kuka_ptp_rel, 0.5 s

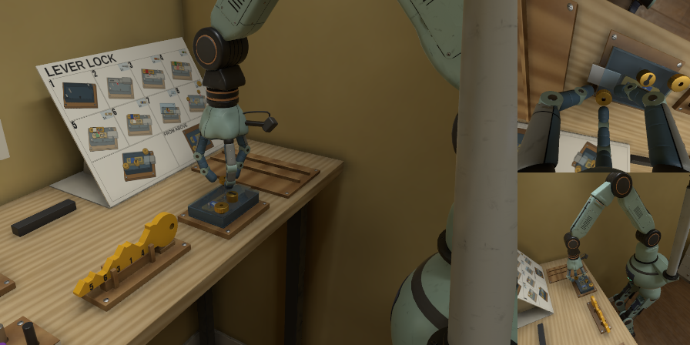R joints -7 26 109 -1 38 -85, 452 61 55, 0 0 -100, -6 100 0, 35, tips 0 -25 146, 22 13 146, -22 13 147. Torso joints 278. Base. Camera -184 575 442, 66 -63 -42, -69 -72 0

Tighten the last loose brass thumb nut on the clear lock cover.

PTP_REL {A1 0.11, A2 0.01, A3 -0.01, A4 0.39, A5 -0.06, A6 -59.99}
GRIP(34.9)
